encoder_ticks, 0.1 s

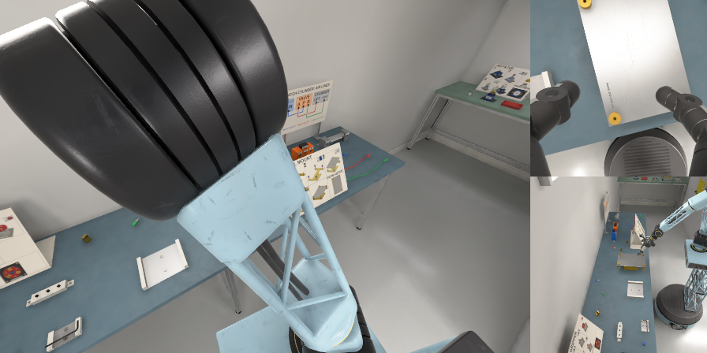R joints -69 20 -54 134 26 9 95, 604 146 284, 47 -5 -88, -15 -99 -2, 80, tips 0 -53 176, 30 124 157, 0 50 178, -30 122 159. Torso joints 630. Base. Camera 16 169 928, 68 -30 -67, -40 -92 0
1260,2278,1431,3568,2339,2152,3126,80,0,-53,176,30,124,157,0,50,178,-30,122,159,630,0,0,2048

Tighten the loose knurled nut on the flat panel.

1231,2275,1405,3577,2324,2117,3124,81,0,-54,176,30,124,157,0,51,178,-30,125,157,630,0,0,2048
